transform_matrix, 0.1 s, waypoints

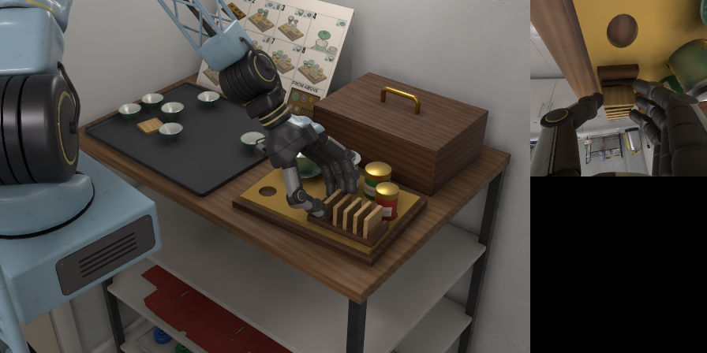R 595 -48 83, 22 -54 -81, 97 16 16, 52, tips 0 -37 176, 30 32 178, 0 38 178, -30 32 178. Base. Camera -198 -745 838, 56 62 -56, 73 -68 -3
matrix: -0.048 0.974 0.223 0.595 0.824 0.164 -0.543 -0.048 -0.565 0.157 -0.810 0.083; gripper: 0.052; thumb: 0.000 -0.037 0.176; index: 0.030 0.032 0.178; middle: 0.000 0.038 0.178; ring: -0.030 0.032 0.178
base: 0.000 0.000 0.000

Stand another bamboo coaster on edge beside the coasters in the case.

matrix: -0.044 0.973 0.226 0.594 0.824 0.163 -0.543 -0.048 -0.565 0.162 -0.809 0.084; gripper: 0.054; thumb: 0.000 -0.038 0.176; index: 0.030 0.032 0.177; middle: 0.000 0.039 0.178; ring: -0.030 0.032 0.177
base: 0.001 0.000 0.000
